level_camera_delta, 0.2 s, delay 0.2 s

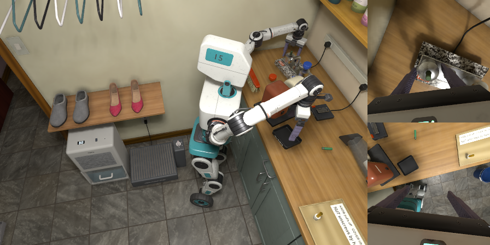R 448 963 683, 0 100 0, -23 0 -97, 128. L 711 1229 1483, 0 100 0, 76 0 -65, 82. Base. Camera 1310, -4 80 60, 100 5 0

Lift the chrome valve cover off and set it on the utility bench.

R500500500 L500505500500500500475 B500500500
